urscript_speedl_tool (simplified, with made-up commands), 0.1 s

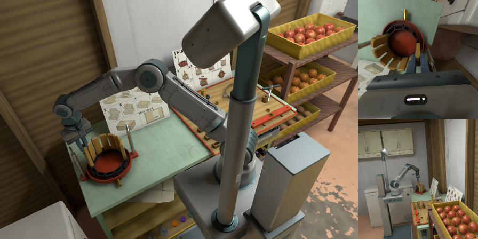R -441 793 721, 1 100 0, -70 0 -72, 11. Base. Camera 1005, -3 67 74, 100 5 0

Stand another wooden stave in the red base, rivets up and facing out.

speedl(in_tool([0.000, 0.002, 0.116, 0.00, 0.00, 0.00]), a=5)
rq_move(255)
set_base([0.000, 0.000, 0.00])
